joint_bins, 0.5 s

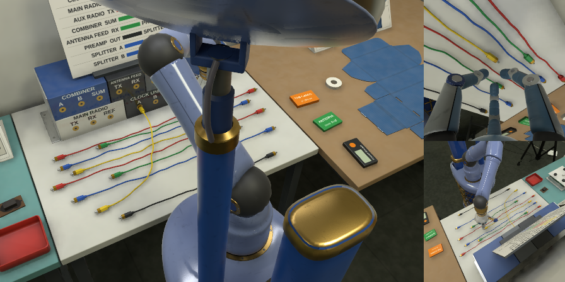R joints -23 46 -57 104 44 53 30, 495 -163 75, 0 -7 -100, 12 -99 7, 24, tips 0 -20 147, 17 10 146, -17 10 146. Torso joints 505. Base. Camera -390 350 1024, 59 -34 -73, -49 -87 2

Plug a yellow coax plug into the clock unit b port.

138 134 129 126 137 133 135 43 128 128 128 128 128 128 128 128 128 128 128 128 128
